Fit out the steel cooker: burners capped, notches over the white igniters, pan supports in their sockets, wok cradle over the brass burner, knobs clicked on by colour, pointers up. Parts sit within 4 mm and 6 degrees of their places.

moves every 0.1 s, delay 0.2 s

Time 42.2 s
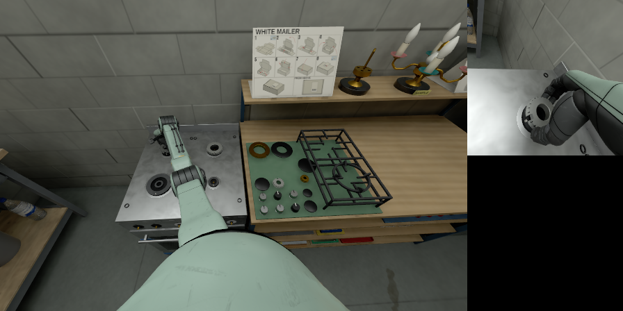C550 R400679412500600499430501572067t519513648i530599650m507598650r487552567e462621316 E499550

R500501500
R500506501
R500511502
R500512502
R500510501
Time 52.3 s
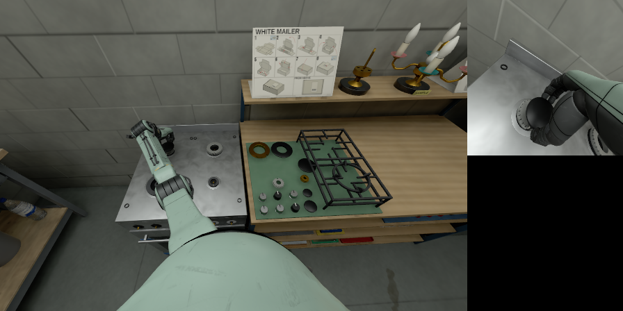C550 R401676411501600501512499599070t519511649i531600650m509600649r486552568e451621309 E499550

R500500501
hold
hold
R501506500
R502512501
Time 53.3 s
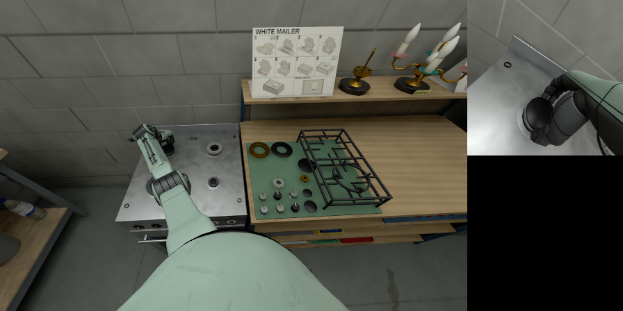C550 R400682412500600502512498599070t519512649i531600650m509600649r486552568e450620310 E499550

hold
Rt502527497i498486499m500487498
R501500500500500500500t500509500i499495500m500496500
Rt500499500i500501500m500501500
hold
R500500500i500501500m500501500
R500498500t501500500i500501500m500501500
R502487499t500498500i500503500m500503500
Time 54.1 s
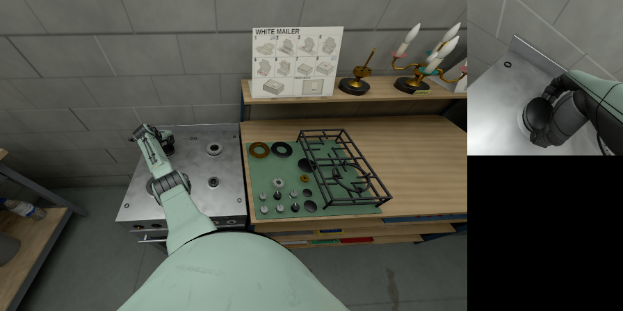C550 R401682412500600501512499599074t519509649i531602650m508602650r486552568e451620310 E499550

R506476498t500506500i500497500m500498500r501496512
R513473496t501519499i499490500m499491499r501497509
R521477493500501500500t502531496i499484499m499484497r500499504
R527485491499507500500t500497500i501500500m500500501r500500504
R532491489499514500500t499489501i501503500m500503501
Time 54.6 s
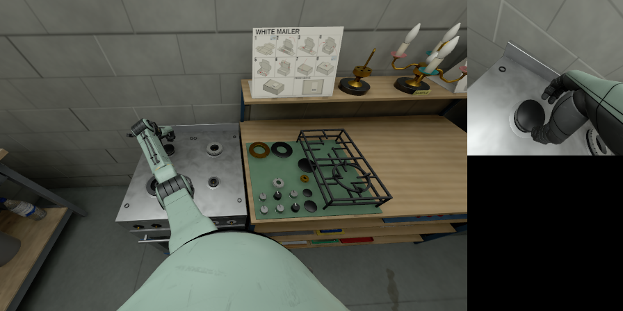C550 R406671410500600502512498599048t520527648i530593650m508594648r487549576e454626308 E499550

R540495486499516500500t499483501i501507500m500507501
R548497483499516499500t500493500i500503500
R553498482500516499500
R554499482500515499500
R553499482499515499500
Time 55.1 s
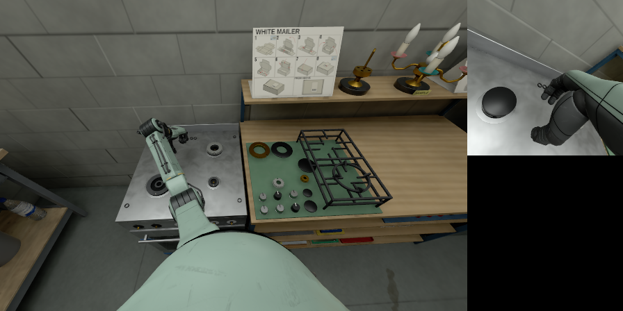C550 R432668401500600502542498591067t520513648i531599650m508599649r487549580e463638301 E499550

R552499482499516499500
R553499483499516499500
R553499482499515499500
R554499482499515499500
R554500482499516499500
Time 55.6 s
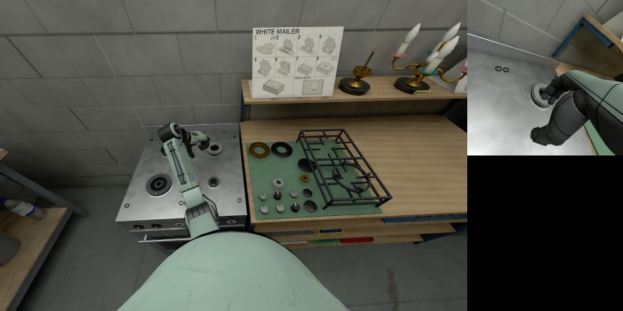C550 R458667392500600502563499577067t520513648i531599650m508599649r487549580e474647295 E499550

R553500482499516499500
R553500482499515499500
R553501482499515500500
R553501482500516500500
R553501483500516499500
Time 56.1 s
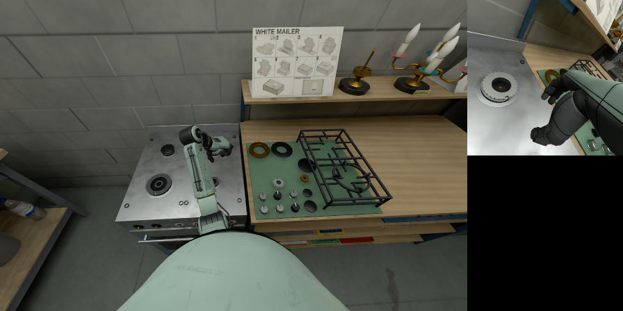C550 R489667381500600501584500554067t520513648i531599650m508599649r487549580e485653290 E499550

R553502482500515499500
R553502482502514499500
R553502481502514498500
R553501482502514498500
R553502482502514498500
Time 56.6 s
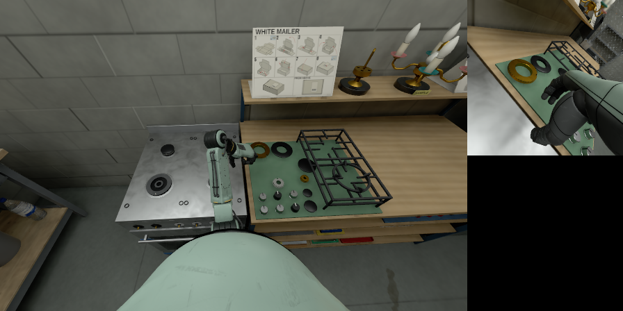C550 R518668372501600504596498529067t520513648i531599650m508599649r487549580e495657284 E499550

R552502482501514499500
R551503482501514499500
R546503484502515498500
R539505486502516498500
R534508489500513500500
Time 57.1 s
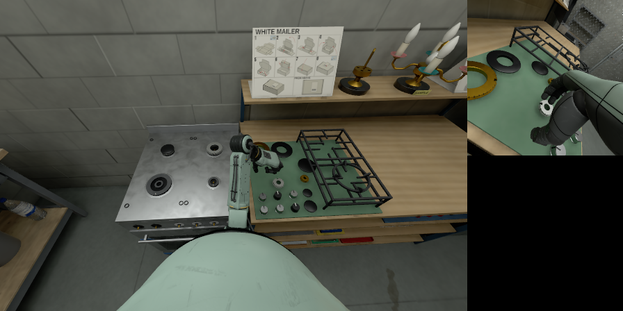C550 R545669362504600507600496502067t520513648i531599650m508599649r487549580e504659281 E499550

R530512491497508501500
R523517494495506503500
R515520496495505504500
R507514498
hold
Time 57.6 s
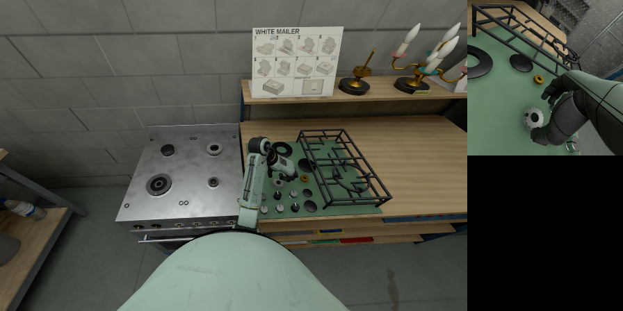C550 R557677358500600501599500488067t520513648i531599650m508599649r487549580e509658282 E499550

hold
hold
R500508499
R500515499499499500500
R499518499
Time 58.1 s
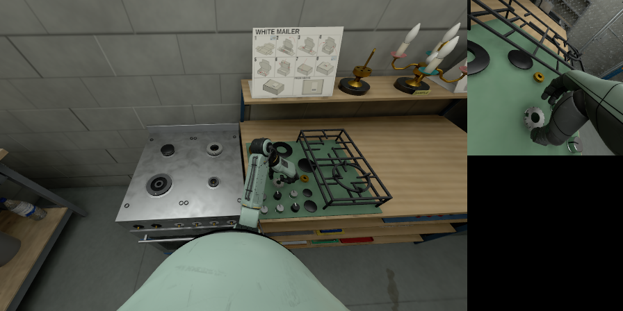C550 R558679358500600500599500488067t520513648i531599650m508599649r487549580e510658281 E499550

R499517500t500503500i500498500m500499500
R500514499t500507500i500495500m500495500
R500510499t500510500i500491500m500492500
R500505500t500511500i500490500m500490500
Rt500499500i500498500m500494500
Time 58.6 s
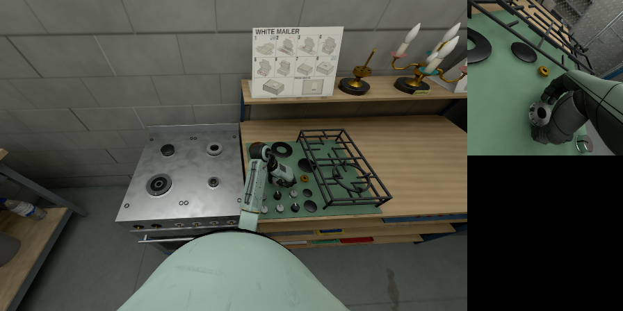C550 R558688358500600499599500489054t520520649i531592650m508593649r487549580e509659278 E499550

Rt501509498i499496499m500498499r500500498
Rt502523496i499490499m500494498r500500496
Rt503533492i498486497m500489496
R500499500t502530493i498485497r500500496
R500492500t502532492i498480496m500484496r500500497
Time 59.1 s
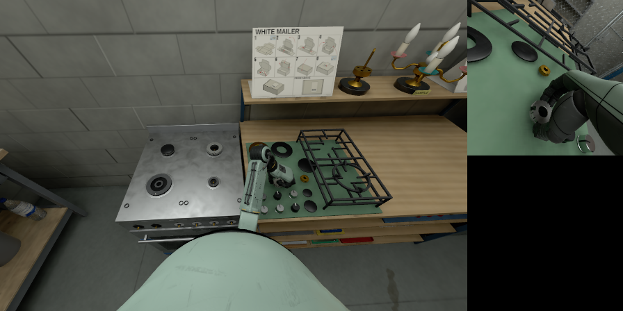C550 R558688358500600499599500489049t520523648i531592650m508591649r487549577e509659278 E499550

R500483500r500500497
R500479500t503532492r500501497
R500480500i498482497r500501497
R500487500
Rr500501497
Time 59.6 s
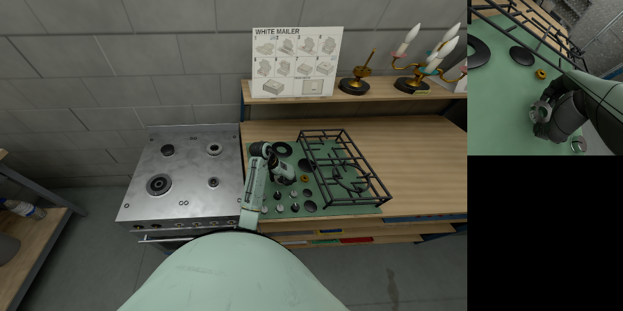C550 R558680358500600500599500489048t519523648i531591650m508590649r487550572e509658281 E499550

hold
hold
R488496500502499498500r500501498
R474492500504497496500
R460490499506495495500
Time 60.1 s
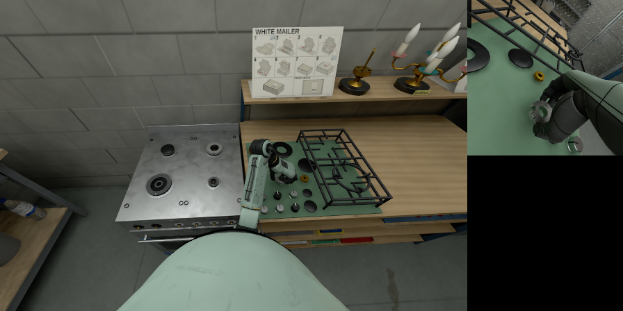C550 R556678358501600501599499489048t519523648i531591650m508590649r487551568e508659280 E499550

R453489499507493496500
R461492500503490499500
R474496501497487501500
R484498502494484503500
R487498502494483503500
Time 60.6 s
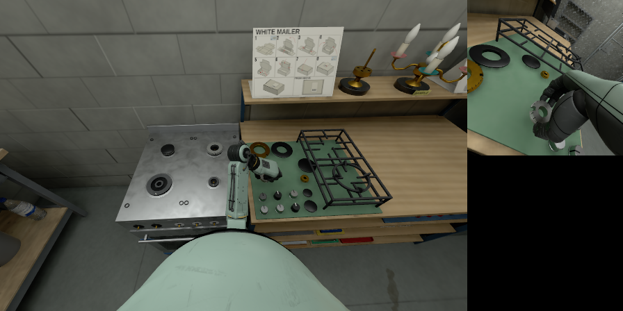C550 R537674358506600507600494505048t519523648i531591650m508590649r487551567e501662274 E499550

R488498501495483503500
R487498500496482502500
R487498500498481501500
R487499500500481501500
R487500500500482501500t504533491
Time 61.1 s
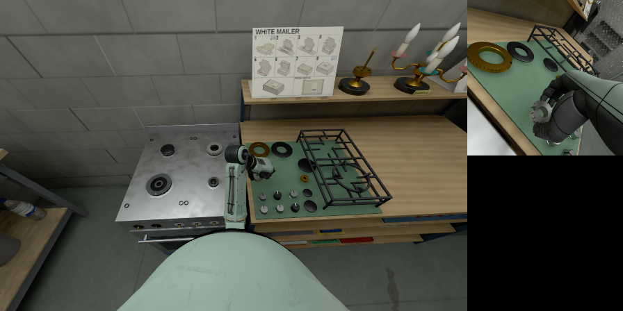C550 R529673358501600499592499539048t519523648i531591650m508590649r487551567e501663271 E499550

R486499500500482500500
R486499500500482500500
R486499500500482500500
R486499500501481501500
R486499500501481501500
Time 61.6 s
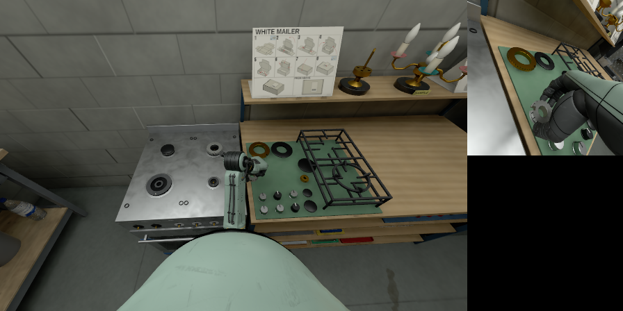C550 R521673358501600499570500571048t520523648i531591650m508590649r487551567e500665264 E499550

R486499500500482500500
R486500500500482500500
R486500500500482501500
R486499500500482501500
R486499500500481500500
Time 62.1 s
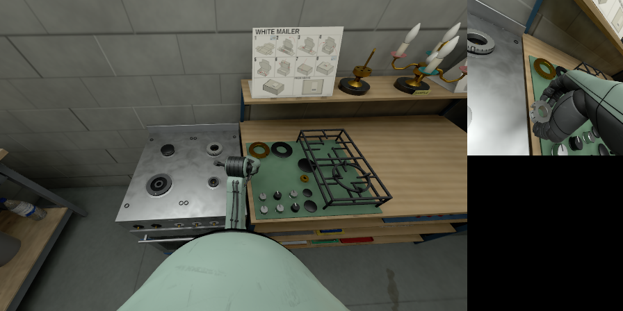C550 R513672358501600500545500590048t520523648i531591650m508590649r487551567e501666259 E499550

R486500500500481500500
R486500500500482501500
R486500500500482501500
R486500501500482501500
R486500501500482501500
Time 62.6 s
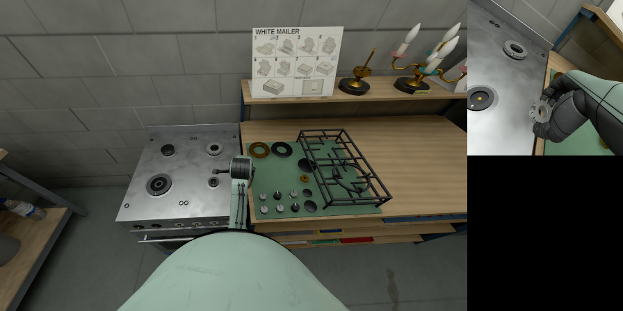C550 R505672358501600500507500600048t520523648i531591650m508590649r487551567e501666258 E499550

R486500500500482501500
R486500500500481500500
R487500500500481500500
R486500500500482501500
R486500500500482501500
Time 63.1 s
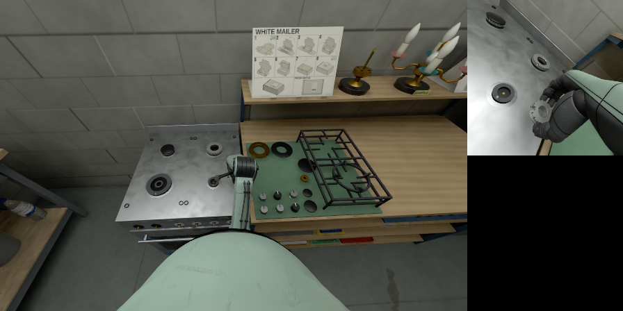C550 R498672358501600500475500597048t520523648i531591650m508590649r487551567e502665261 E499550

R486500500500482501500
R486500501500482501500
R486500501500482500500
R487500500500481500500
R488501500499481501500
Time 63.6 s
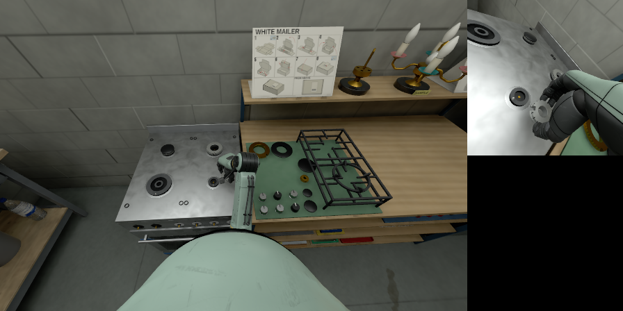C550 R490673359500600501443500582048t520523648i531591650m508590649r487551567e503664266 E499550

R489501500500482501500
R489501500500482501500
R490501500500482501500
R491501501500482500500t504532492i497481496m500486496
R492500501500481500500
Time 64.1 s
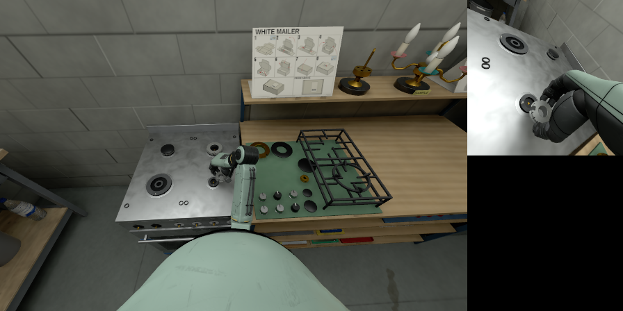C550 R484673358499600501418499557048t520523648i531591650m508590649r487551567e504662273 E499550

R492501500500482501500
R492501500501483501500
R491502499503484501500
R485507500501488500500
R480514500497493499500
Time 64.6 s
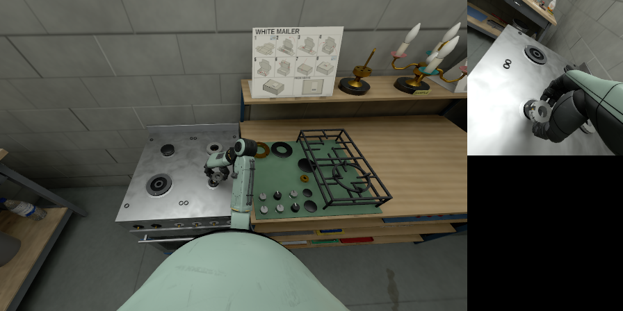C550 R479674359498600503404498526049t521523649i531591650m508590649r487551567e504659279 E499550

R485518501
R495518501
R500515499
R501511499
R500507499
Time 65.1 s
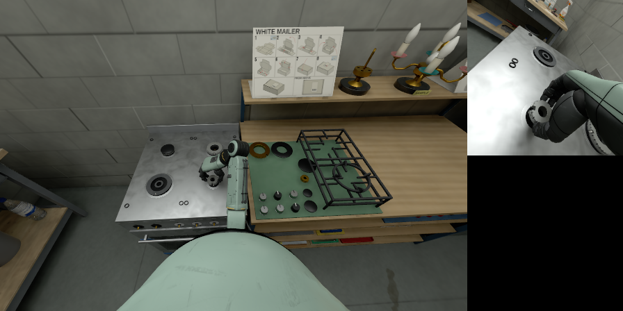C550 R473683359499600500402499520049t520523649i531591650m508590649r487551567e501660279 E499550

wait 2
Rt502525494i499486497m500490497
R499500500t501509499i499495499m500496499
Rt500499500i500501500m500501500
hold
Ri500501500m500501500
